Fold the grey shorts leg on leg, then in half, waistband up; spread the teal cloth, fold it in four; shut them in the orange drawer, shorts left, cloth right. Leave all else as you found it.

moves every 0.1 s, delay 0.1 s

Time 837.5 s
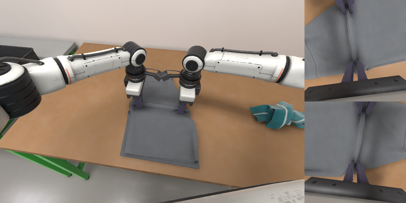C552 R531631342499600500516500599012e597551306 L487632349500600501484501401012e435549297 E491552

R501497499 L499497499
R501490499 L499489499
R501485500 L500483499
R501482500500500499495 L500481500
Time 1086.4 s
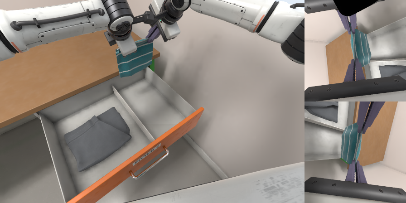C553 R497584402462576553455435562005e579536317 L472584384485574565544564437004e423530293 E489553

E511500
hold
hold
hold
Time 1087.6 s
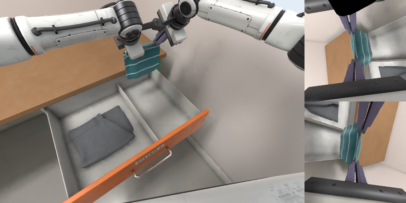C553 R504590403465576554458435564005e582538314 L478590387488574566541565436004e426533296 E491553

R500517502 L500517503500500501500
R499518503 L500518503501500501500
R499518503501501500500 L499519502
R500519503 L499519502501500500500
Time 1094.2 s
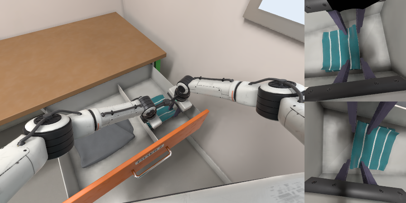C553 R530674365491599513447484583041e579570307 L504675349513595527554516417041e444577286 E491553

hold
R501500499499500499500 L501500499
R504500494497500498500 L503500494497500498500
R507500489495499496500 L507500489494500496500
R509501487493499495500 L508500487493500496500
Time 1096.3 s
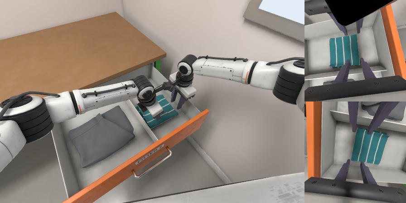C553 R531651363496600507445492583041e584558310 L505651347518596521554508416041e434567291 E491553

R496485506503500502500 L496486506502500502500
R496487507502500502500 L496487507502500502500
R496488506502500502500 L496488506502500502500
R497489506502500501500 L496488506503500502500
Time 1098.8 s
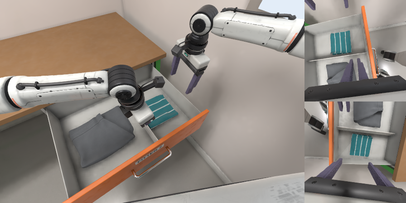C553 R531611363493599510451488587104e595539309 L496623320516597519555507417016e412553290 E491553

R505489493498505500512 L511502449496500499497
R505490493498505500500 L507503454496501500500
R504490494498505499500 L501504462496501500500
R504490494499506500500 L496511471
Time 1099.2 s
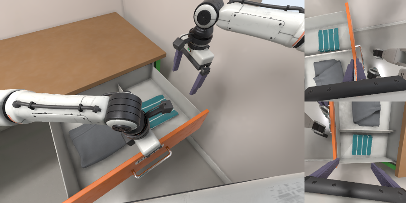C553 R533606360494599508458490590127e597537308 L500624298517597514554502416008e413557289 E491553

R503491493499507500500 L492521479498500500492
R504494493499507500500 L492528485
R504496494499507500500 L493531489500500500500e494514492
R504498495500506501500 L494531493501500501500e497513493
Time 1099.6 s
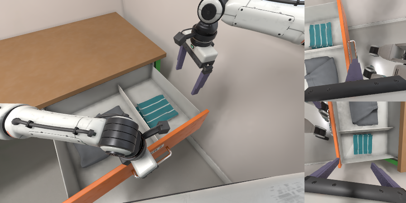C553 R535602357495600508467491594127e599535307 L498632288517598511554500416000e411563286 E491553

R503499496500505501500 L495529496502500501500e499514493
R503500496499505500500 L496527498e499512494
R501501496499504500500 L497524499501500501500
L498514500
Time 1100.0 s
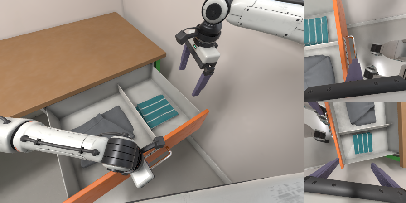C553 R536602355495600508476491597127e601535306 L495645285516598513554502416000e410568284 E491553

R501500500 L499505500501500500500
hold
R500500500
hold
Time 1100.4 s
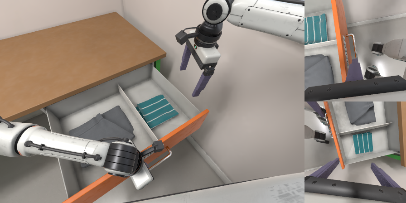C553 R537602354495600507477492597127e602535306 L495648285516598514554504416000e410570283 E491553

L497500505501500501500
L494500510503500502500
L492500513504500503500
L492499513504500503500
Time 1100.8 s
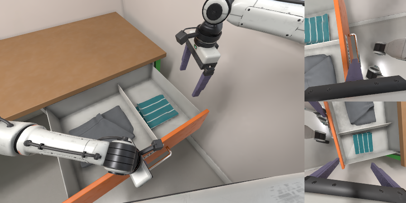C553 R537602354495600507477492597127e602535306 L493648288514598517554507416000e410569283 E491553

L492499513505500503500
L491500513505500503500
L489500517505499503500
L489500517505499504500
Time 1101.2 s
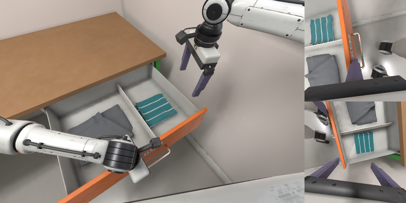C553 R536602354495600507477492597127e601535306 L490648293510597523554514417000e409568283 E491553

L489500517506500504500
L489499517506500504500
L489499519506500504500
L488499520506500504500
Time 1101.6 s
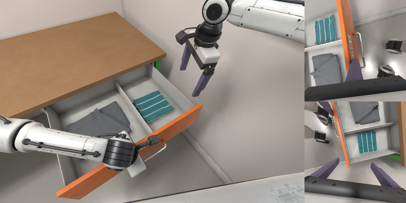C553 R536602354495600507477492597127e601535306 L485649300505595530553523418000e409567284 E491553

L488499520507500504500e499493503
L488498521507500504500
L488498521507500505500
L487498523507500505500
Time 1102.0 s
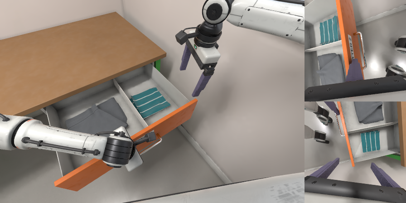C553 R536602354495600507477492597127e601535306 L480649307500592538551533421000e409565284 E491553

L487498523508500505500
L486498524508500505500
L486498524508500505500
L486498524509500505500
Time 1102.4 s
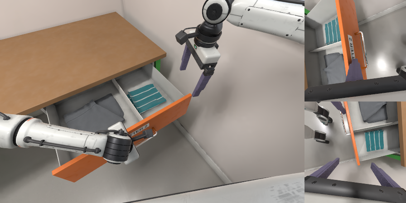C553 R537602354495600507477492597127e602535306 L475649316493588547548544424000e408564285 E491553

L486498525509500505500
L485498525508500505500e501496502
L485498525509500505500e502497502
L485498525509500505500e502499501
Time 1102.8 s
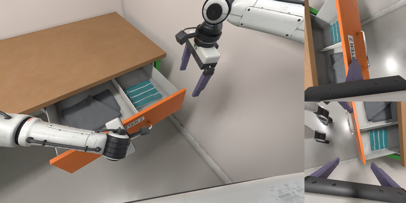C553 R537602354495600507477492597127e602535306 L469649326487581557545556430000e408564285 E491553

L485498525509500505500e502500501
L485498525509500505500
L486498524508500505500
L486498524508500506500
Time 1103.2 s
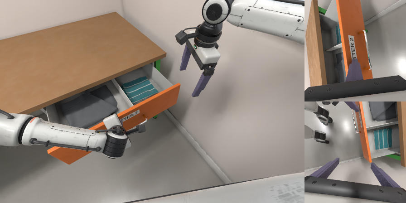C553 R537602354495600507477492597127e602535306 L462649335482573566541567438000e409564285 E491553

L486498523508500505500
L486498523507500504500
L486498522505500504500e502498502
L487499521505500503500e502497502
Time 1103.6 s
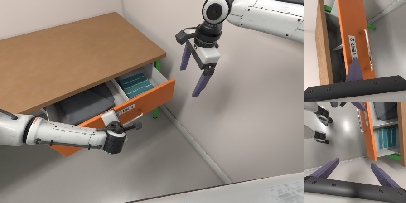C553 R537602354495600507477492597127e602535306 L457649343478565573537575444000e409565285 E491553

L488499520505500503500
L488499520504500503500
L489499519504500503500
L489499518504500502500
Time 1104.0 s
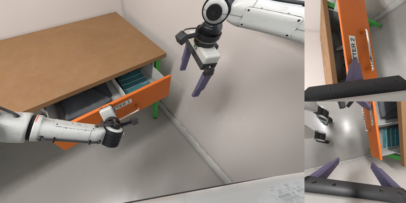C553 R537602354495600507477492597127e602535306 L452649352475559576533579449000e410564285 E491553

L490499517504500502500
L490499516504500503500
L490499516504500503500
L491500515503500502500
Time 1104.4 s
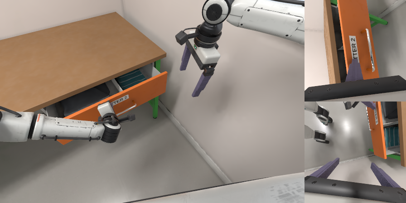C553 R537602354495600507477492597127e602535306 L447649360473553580530584454000e410565285 E491553

L491500515503500502500e504499502
L492500514503500502500
L492500513503500502500
L492499513503500502500
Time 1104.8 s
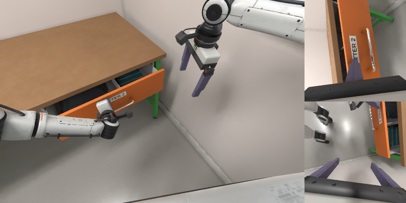C553 R537602354495600507477492597127e601535306 L443649366471549582528587458000e412566286 E491553

L493499513503500502500
L493499513503500502500
L493499512
L493500511502501501500
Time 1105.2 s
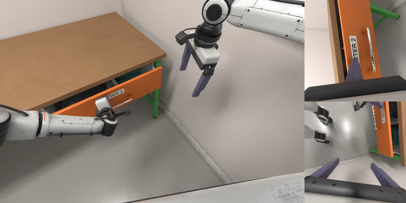C553 R537602354495600507477492597127e602535306 L440649371470545584525589461000e413567286 E491553

L495500507
L498500503501500501500
L500500500
hold
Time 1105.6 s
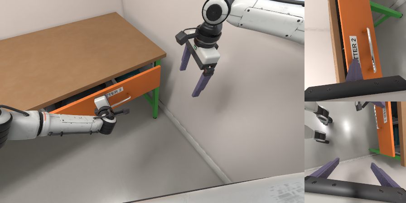C553 R537602354495600507477492597127e602535306 L438649374469543585524590463000e413568285 E491553

hold
L499500502
L497500504
L496500506
L496500506
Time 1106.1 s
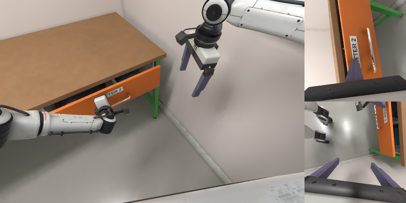C553 R536602354495600507477492597127e601535306 L437649374469543585524590463000e414568286 E491553

L496500506501500500500
L496500506
L496501506
L496501506
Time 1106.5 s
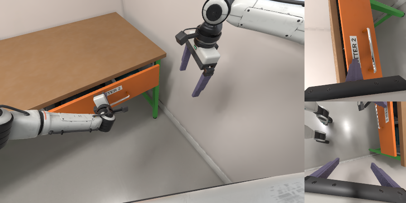C553 R537602354495600507477492597127e602535306 L436649377469543585524590464000e414568286 E491553

L497501505
L497501505500500501500e504498503
L496501505
L496501506
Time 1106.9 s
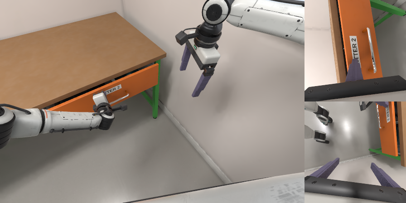C553 R537602354495600507477492597127e601535306 L434648379469542585523590464000e415567286 E491553

L496501506
L496501506501500500500
L497501505
L497501505
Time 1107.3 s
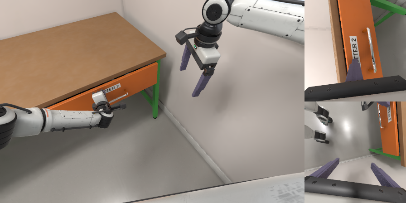C553 R536602354495600507477492597127e601535306 L433648381469541586523591465000e415568286 E491553

L496501505
L496501506
L496501506
L496501505
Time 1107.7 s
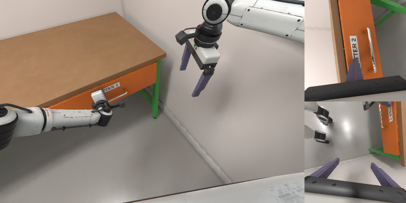C553 R536602354495600507477492597127e601535306 L432648383469541586523591465000e416568286 E491553

L497501505
L496501505
L496501506501500501500
L496501506
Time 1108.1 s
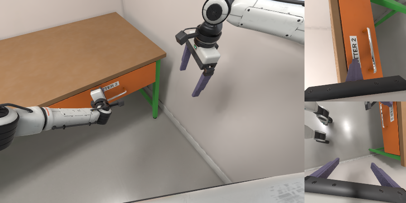C553 R536602354495600507477492597127e601535306 L430648385469541586523591465000e416568286 E491553

L496501505
L500501500
hold
hold
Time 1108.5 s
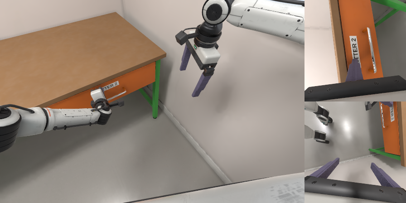C553 R536602354495600507477492597127e602535306 L430649385468540586522591466000e417569286 E491553

hold
hold
hold
L506498491
L512495482499501499500
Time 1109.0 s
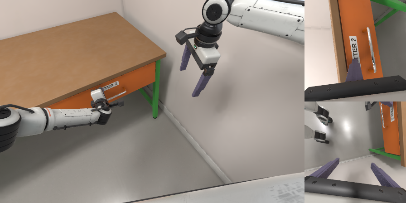C553 R537602354495600507477492597127e602535306 L430649385468540586522591466000e417569286 E491553

L515494478
L515493477498500499510
L517491474497500498509e492490501
L517488473497500498535
